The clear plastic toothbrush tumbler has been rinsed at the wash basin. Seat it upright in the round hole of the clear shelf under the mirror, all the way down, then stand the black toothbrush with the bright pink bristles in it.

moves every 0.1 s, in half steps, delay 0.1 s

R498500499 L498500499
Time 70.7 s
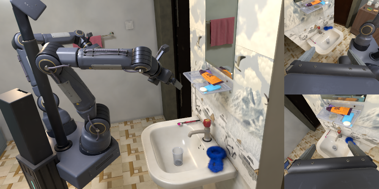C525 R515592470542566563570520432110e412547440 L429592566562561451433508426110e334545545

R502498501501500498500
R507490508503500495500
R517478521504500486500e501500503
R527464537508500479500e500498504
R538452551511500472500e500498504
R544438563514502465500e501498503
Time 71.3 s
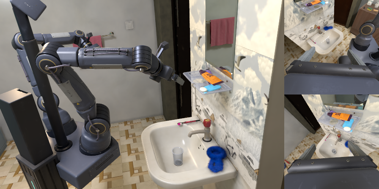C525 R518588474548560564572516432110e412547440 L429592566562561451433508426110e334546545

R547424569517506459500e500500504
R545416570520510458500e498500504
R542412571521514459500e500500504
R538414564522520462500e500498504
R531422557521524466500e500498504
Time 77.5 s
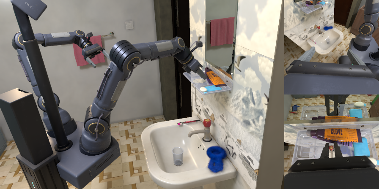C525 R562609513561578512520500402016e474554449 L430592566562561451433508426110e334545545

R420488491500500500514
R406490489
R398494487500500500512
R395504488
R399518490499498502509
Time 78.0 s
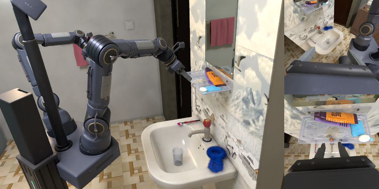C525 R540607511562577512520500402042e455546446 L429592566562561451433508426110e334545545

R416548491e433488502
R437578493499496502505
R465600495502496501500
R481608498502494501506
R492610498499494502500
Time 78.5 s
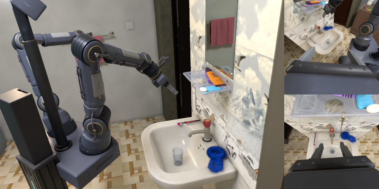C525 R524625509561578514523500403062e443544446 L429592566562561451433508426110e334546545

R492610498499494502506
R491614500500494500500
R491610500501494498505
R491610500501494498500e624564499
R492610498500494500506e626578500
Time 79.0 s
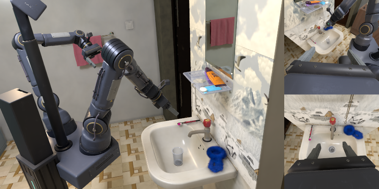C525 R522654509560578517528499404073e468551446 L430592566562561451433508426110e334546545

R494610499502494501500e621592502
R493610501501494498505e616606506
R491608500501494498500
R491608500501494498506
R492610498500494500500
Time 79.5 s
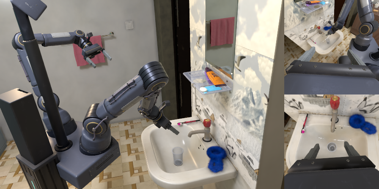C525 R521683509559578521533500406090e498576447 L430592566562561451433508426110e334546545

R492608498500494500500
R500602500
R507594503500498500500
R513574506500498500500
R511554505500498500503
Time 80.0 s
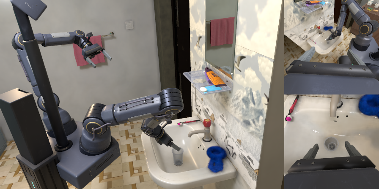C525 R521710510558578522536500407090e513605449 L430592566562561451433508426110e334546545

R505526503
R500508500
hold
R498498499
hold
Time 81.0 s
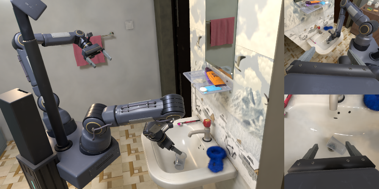C525 R522715510558578523537500407093e514612450 L430592566562561451433508426110e334546545

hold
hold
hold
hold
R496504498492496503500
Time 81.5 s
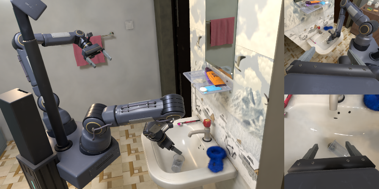C525 R522715510558578523537500407093e514612450 L430592566562561451433508426110e334546545

R494510499481490507500
R492518498468484511500
R490524498461480517500
R487526499457476522500
R488524497456474523500e493472572
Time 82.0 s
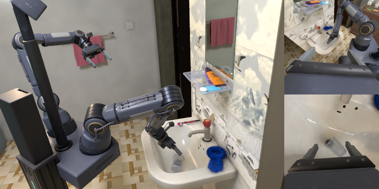C525 R521719510548587510549483414093e515607460 L430592566562561451433508426110e334546545

R495524497456470528500e491478571
R499524497459470531500e491488562
R504524500460468532500e494504555
R504524497462468533500e500522538
R505520498467470533500e504534524
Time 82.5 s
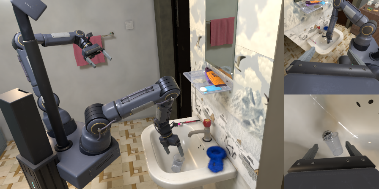C525 R521726510525596485575471440093e513603476 L430592566562561451433508426110e333546545

R504518497471474533500
R501512498478480527500
R499508497483484521500
R498504499490490511500
hold
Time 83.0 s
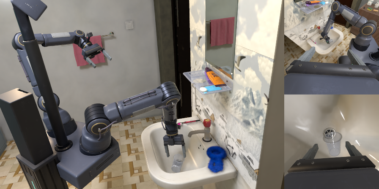C525 R522730510507595468590480461093e514612481 L430592566562561451433508426110e333546545

hold
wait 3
R501498498
hold
hold
hold
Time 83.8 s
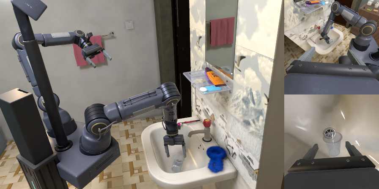C525 R522730509507594468590480462093e514612481 L430592566562561451433508426110e333546545

R511516505501498498494
R522532510503498499489
R519540511
R513532506
R505520503
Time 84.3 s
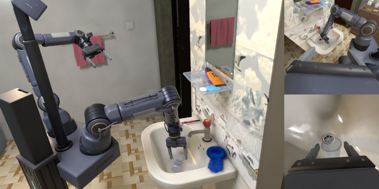C525 R526736511507595469591481462082e514618482 L430592566562561451433508426110e333546545

hold
hold
R498496499501498498479
hold
R498498499500500500500
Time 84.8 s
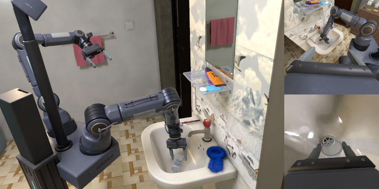C525 R526738512508595469591480463069e514620483 L430592566562561451433508426110e333546545

hold
R500498500500500500492
R500498500
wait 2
R485482495
R471462491
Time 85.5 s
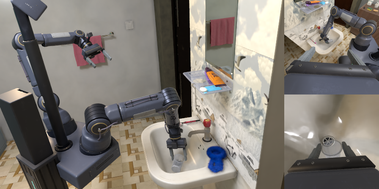C525 R526738512508595469591480463069e514620483 L430592566562561451433508426110e333546545

R461444488501500498500
R459432489502502496500
R461414493502506492500
R466400497504508486500
R471390502508512477500
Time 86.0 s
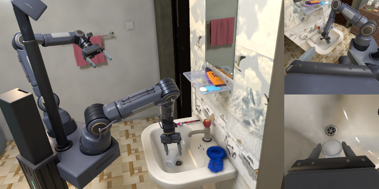C525 R518724509511595470589478461069e512605481 L430592566562561451433508426110e333546545

R477388502511514472500e462400482
R488384501515516467500e455402474
R498382499518518466500e447402466
R507382499522518468500e440404458
R512384497522516468500e435414454
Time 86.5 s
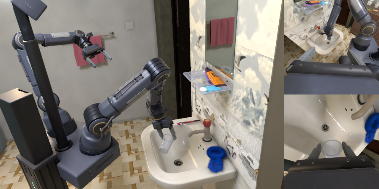C525 R514694510531593479576462447069e501578475 L430592566562561451433508426110e334546545

R514384498522516468500e430420452
R514384498523516469500e424426451
R515380496524516467500e420432449
R514378493524516467500
R513380495523514469500
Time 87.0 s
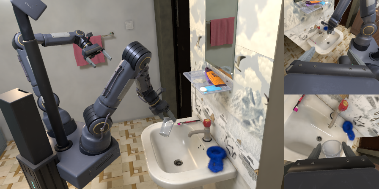C525 R517664509554584492555457428069e482557462 L430592566562561451433508426110e334545545

R514380498525514470500
R514378498529512472500
R512380497531510472500
R511380494531508472500
R512378497532508473500
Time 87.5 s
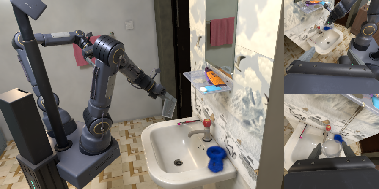C525 R521633509574567503535465413069e458547448 L429592566562561451433508426110e334545545

R513376495534506474500
R511378496534506474500
R513380495534506474500
R523382498532506475500
R544402501528506478500
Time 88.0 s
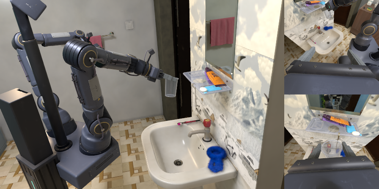C525 R524602508588546515524486404069e436545437 L429592566562561451433508426110e334545545

R567424503524504482500
R585460507514502489500
R592486510
R594502511
R588508510501500498500
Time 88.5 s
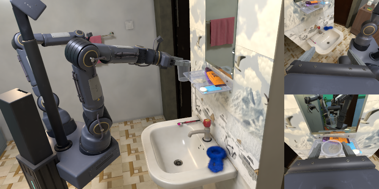C525 R542586510593532519520500402069e441545440 L429592566562561451433508426110e334545545

R574508508
R555506506
R530502503
hold
R498498499
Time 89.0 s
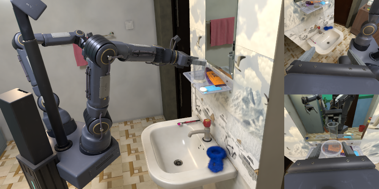C525 R559588512593531519520500402069e454546446 L430592566562561451433508426110e334545545

hold
hold
hold
R496498498
hold
hold
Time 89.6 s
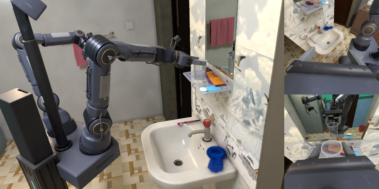C525 R560588512593531519520500402069e454546446 L430592566562561451433508426110e334545545

hold
R496518498
R496536498
R496550498
R496552498
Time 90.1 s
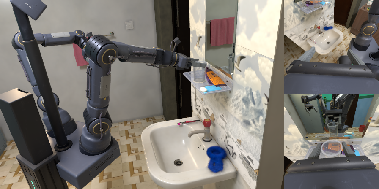C525 R559591512593531519520500402069e455546446 L430592566562561451433508426110e334545545

R496556498
R497552496
R497544496
R496538498
R496528498
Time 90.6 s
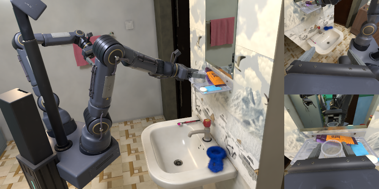C525 R559605512593531519520500402069e461547449 L430592566562561451433508426110e334545545

R496522498500500500515
R498510499
R498504499
hold
hold
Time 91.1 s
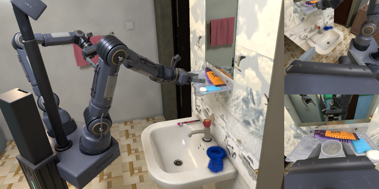C525 R559610512593531519520500402071e464548450 L430592566562561451433508426110e334545545

hold
hold
hold
R498478499
R492460498
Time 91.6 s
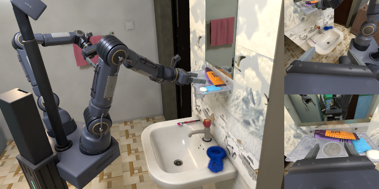C525 R559610512593531519520500402084e464548450 L430592566562561451433508426110e334545545

R470444499
R443440500500500500497
R420438505
R412442514501500503474
R422462543499502511500
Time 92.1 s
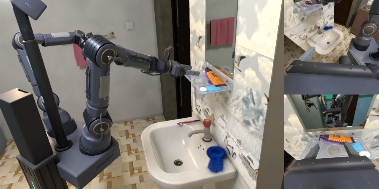C525 R549597512593531519520500402081e452545445 L430592566562561451433508426110e334545545

R438482575497502516476
R453502600495502520500
R461512606496502522500
R466520605497504525500e594522573
R466530601497504525500
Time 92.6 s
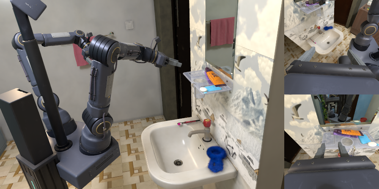C525 R534593531588544517518500402043e459547449 L430592566562561451433508426110e334545545

R471558579496504522500
R475584563496502522500
R480600543497502521500
R484608534497502521500
R483612532498502519500
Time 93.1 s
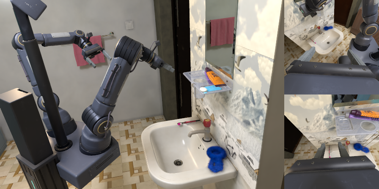C525 R527610551578562512515500401043e477554468 L429592566562561451433508426110e333545545

R486610531498502514500
R486608531499500511500e541546555
R489606528498500508500
R498610523499500506500
R506608520500500504500
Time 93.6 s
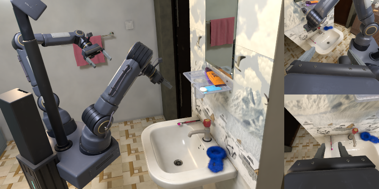C525 R524639559569571509514500401043e488565483 L429592566562561451433508426110e333546545

R516608514
R523602508
R530600503
R532600502e534568531
R534604503
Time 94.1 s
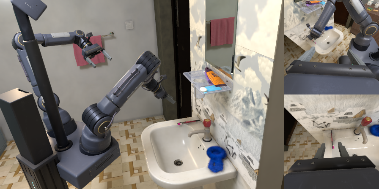C525 R528667563568573509514500401043e495578494 L429592566562561451433508426110e333546545

R531602504
R532598502
R530592503
R524574500
R517554501
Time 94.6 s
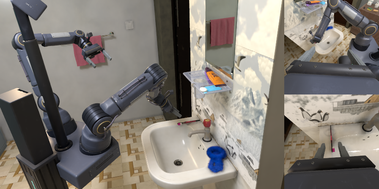C525 R537693564568573509513500401043e502597502 L429592566562561451433508426110e333546545

R509526500
hold
R498498499
hold
R500500500500500500492
R506510501
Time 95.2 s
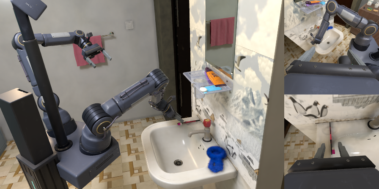C525 R540701565568573509514500401043e503603504 L429592566562561451433508426110e333546545

R511520501500500500487
R513526501
R511524501500500500489
R509522500
R507516499
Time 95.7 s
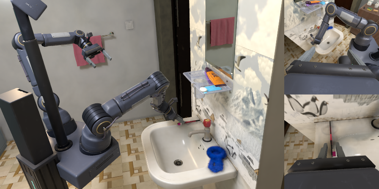C525 R542706565568573509514500401027e504607505 L429592566562561451433508426110e333546545

R503510499
hold
hold
R500498500500500500473
hold
hold
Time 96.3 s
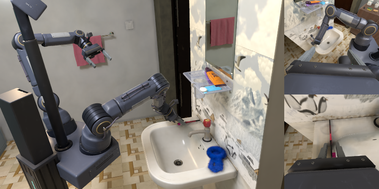C525 R543708565568573509514500401027e504609505 L429592566562561451433508426110e333546545

hold
hold
hold
hold
hold
R493478497
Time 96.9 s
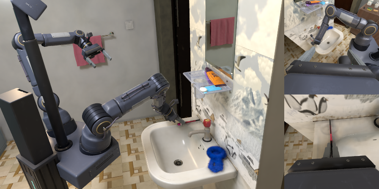C525 R543708566568573509514500401005e504609505 L429592566562561451433508426110e333545545

R486454496
R469428494
R456416490496496498500
R452408484486484498500
R457406478473472496500
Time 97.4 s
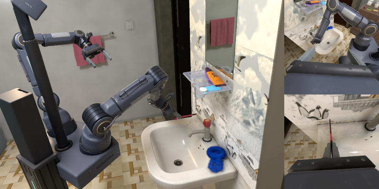C525 R536693564568573510516498401005e502598502 L429592566562561451433508426110e333546545

R465410470463464494500
R470412470457458493500
R473416468455456492500
R473414468455454492500e471436458
R475418468457456493500
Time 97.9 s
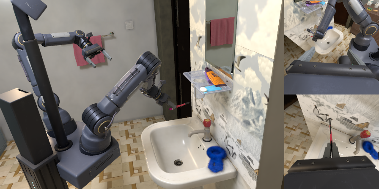C525 R528671557569572509547465419005e495578495 L429592566562561451433508426110e333545545

R475416468456456495500
R478414467456456495500
R480416468457458493500
R484416468455456492500
R487416467455456492500
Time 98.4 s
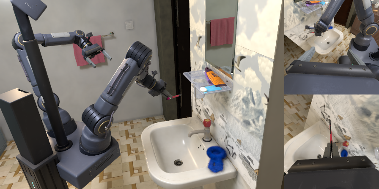C525 R522649549570571508568438462005e486563482 L429592566562561451433508426110e333546545

R491418467456456495500
R496416467456456495500
R500416467454456494500
R505416467455456492500
R507416466455456492500
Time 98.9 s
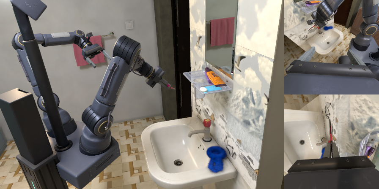C525 R521628541571570508569429516005e475553467 L429592566562561451433508426110e334546545

R510416465454456494500
R514416465454458494500
R518416466454458494500
R520418467455456492500
R522416466455456492500
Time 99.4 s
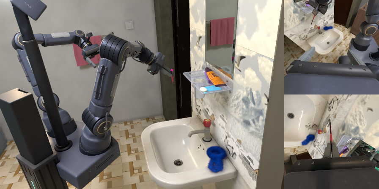C525 R525607532571570508549443566005e465548455 L429592566562561451433508426110e334546545

R523414465455456492500
R523418465454458494500
R527424466454458494500
R532428469454456494500
R544444472455456492500
